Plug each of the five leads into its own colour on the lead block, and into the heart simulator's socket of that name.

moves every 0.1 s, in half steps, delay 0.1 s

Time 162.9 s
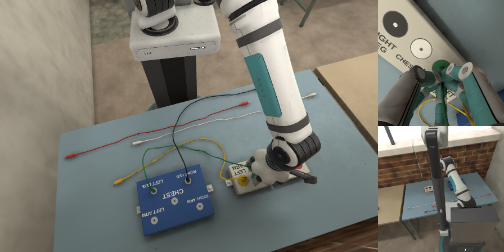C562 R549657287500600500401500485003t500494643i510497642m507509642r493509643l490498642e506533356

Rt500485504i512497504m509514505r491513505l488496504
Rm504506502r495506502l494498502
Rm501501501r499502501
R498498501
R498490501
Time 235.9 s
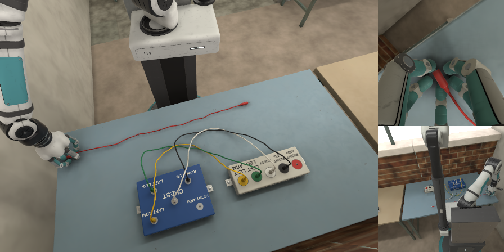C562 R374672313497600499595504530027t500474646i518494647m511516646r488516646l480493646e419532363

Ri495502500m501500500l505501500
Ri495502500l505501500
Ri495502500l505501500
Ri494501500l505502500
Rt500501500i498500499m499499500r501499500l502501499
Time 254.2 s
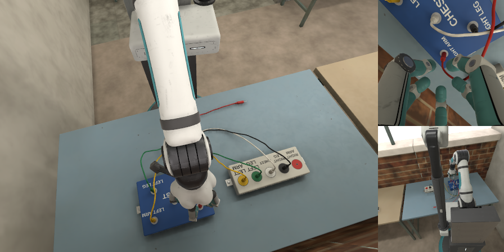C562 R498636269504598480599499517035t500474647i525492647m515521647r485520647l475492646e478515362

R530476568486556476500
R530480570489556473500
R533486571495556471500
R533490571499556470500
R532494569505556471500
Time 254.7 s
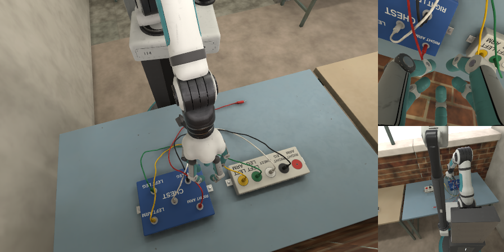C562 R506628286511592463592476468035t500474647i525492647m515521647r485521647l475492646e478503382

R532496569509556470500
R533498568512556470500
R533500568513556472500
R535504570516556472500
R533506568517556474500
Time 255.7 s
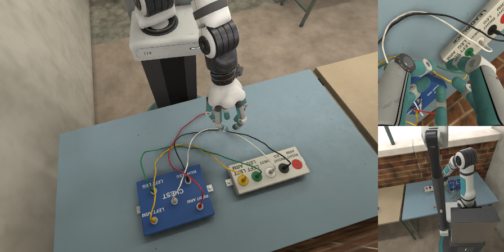C562 R525629323518594469500469405035t500474647i525492647m515521647r485521647l475492646e477497402

R533520568525556483500
R534524565524558486500
R534528565525558490500
R533532568525558490500
R533536568525560493500
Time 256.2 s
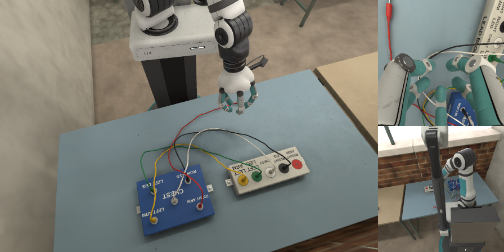C562 R534634342517597481448492415035t500474647i525492647m515521647r485521647l475492646e479497403

R533542568523560497500
R535550567522560498500
R532566566521560501500
R531580562520558502500
R527588550515546506500
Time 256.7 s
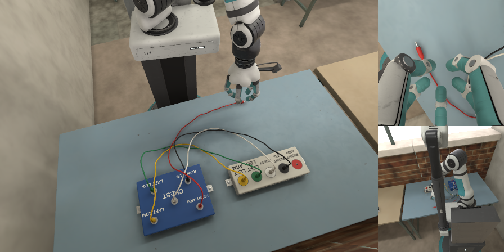C562 R543647360511599493410507456035t500474647i525492647m515521647r485520647l475492646e491501399

R517588535513532507500
R508572519509518505500
R502552509505508503500
R500528503
hold
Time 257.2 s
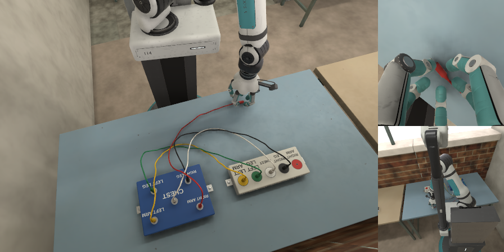C562 R547667369504600500402504482035t500474647i525492647m515521647r485520647l475492646e510512390

hold
R497500500500500500500
hold
hold
R498510501
R497518502500498500500
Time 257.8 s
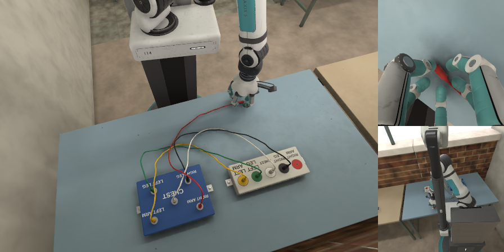C562 R547668369504600501402504483035t500474647i525492647m515521647r485521647l475492646e511512389

R497518502
R497512500
R497510500
R498508501
R498506501
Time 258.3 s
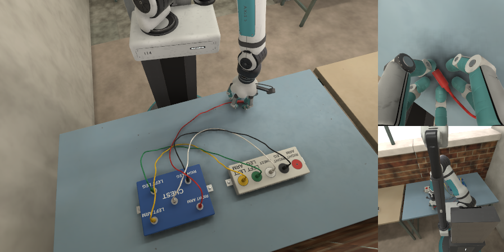C562 R547672369504600501402504482035t500474647i525492647m515521647r485520647l475492646e514514388

hold
hold
Ri496501500m498497500r502498500l503501500
Ri495502500m497496500r503496500l504501500
Ri495502500l504501500
Ri494502499m497496500r503496500l505501500
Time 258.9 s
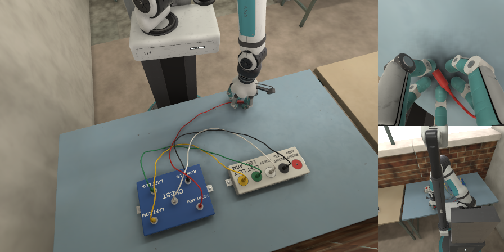C562 R547672369503600501402503482032t500474647i522493647m514519646r486519646l477493647e514514388

Ri494502499m498496500r503496500l505501500
Ri495502500m498496500l505501500
Ri496501500m501500500r500501500l505502500
Ri496501500m500501500r499501500l505502500
Ri495501500l505502500
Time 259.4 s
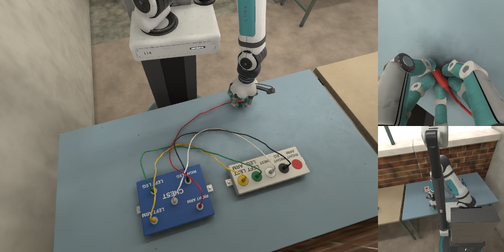C562 R547672369503600501402504482026t500474647i515495647m511515647r489515647l484494647e514514388

Ri495501500l505502500
Rt500501500i499500499m500499500r500499500l502500499
Ri499500498
R497500500
R498488501
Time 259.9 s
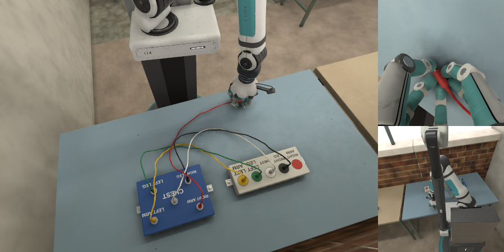C562 R547672369504600501402504482027t500474647i513496647m511516647r488516646l487496647e514514388

R498484501
hold
hold
hold
R499492498t500506498i491503496m495493496r505493496l509503495
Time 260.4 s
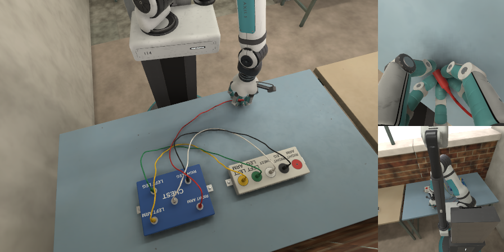C562 R547669369504600501402504482026t500475647i513496646m511515646r489515646l487496647e512513389

R499484498499500498500t500514493i480506487m488484488r512484488l520506486
R499478498t500521487i470509477m482476479r518476479l530509476
R499470498499500498500t500520487i469509474m483477479r517478479l531509474
R502446493496498495500m484479481r516480481
R506424485493498495500m485481482l531508475
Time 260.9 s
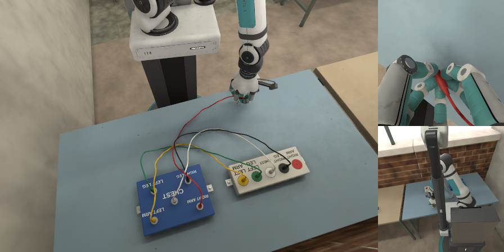C562 R547664369505600500402505482014t500480644i511498645m508509643r492509643l489497645e508510391

R513410472491496495500t500513492i470508475
R521410458489494493500r515481483
R526418446487490493500
R532426434484488492500
R537438425484488492500
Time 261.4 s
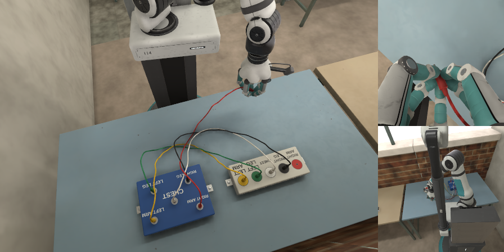C562 R552642359511599491403509476010t500484642i511498645m507509642r493509642l489497645e492501400

R540450418483488495500
R543464413483486498500t500512493i469508474r515482483
R546474410483486498500
R547486407484486500500
R547496407485486504500
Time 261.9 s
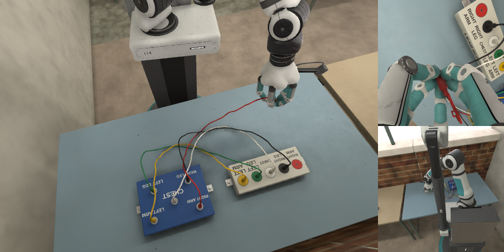C562 R564629337517596479408508463010t500483642i511498645m507509642r493509643l489497645e493502397

R548508406490486510500i468508473m486482483l532507474
R548518406494488518500
R546534410499488524500
R544546417501490527500
R538558429504492530500
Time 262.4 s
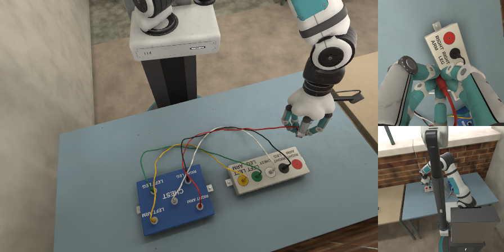C562 R577632311508596474413494451010t500483642i511498645m507509642r493509642l489497645e508514382

R533564441506494533500
R525568457506496531500
R516566472507500525500t500512494i467507472m486482484l532507473
R507554487505500519500
R503542495504500515500
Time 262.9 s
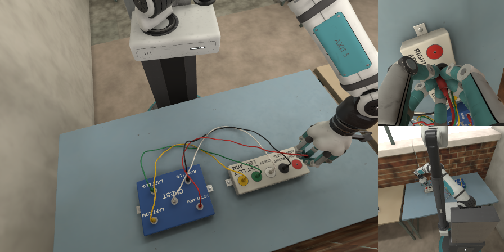C562 R584649297481596481420473446010t500483642i511497645m507509642r493509642l489497645e527542367

R502522499
R500508500i467508471m486483484r515483484
hold
hold
R500502503493500508500
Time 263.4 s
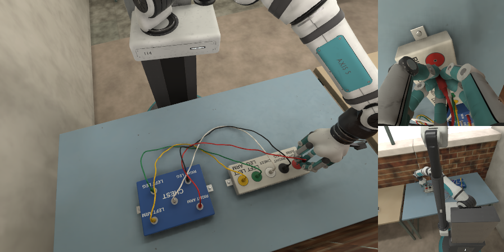C562 R585655296475595482422469446010t500483643i510497645m507508642r493508642l489497645e530550365

R500504503487500516500
R501506504483498521500i467508470m486483485l533507472
R501506504482498522500
R501506504482500522500
R501508504485500520500
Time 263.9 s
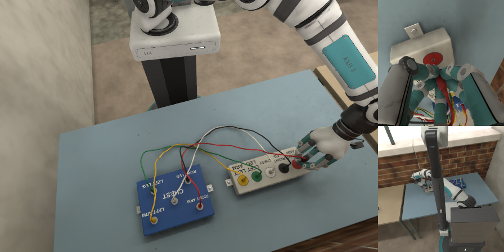C562 R585655296462588472428453450010t500483643i510497645m507508643r493508642l489497645e535555368

R500512503490498513500i466508469r515484485
R498514501
R497516502
R497514502
R498514501t500511493m486484485l534507471
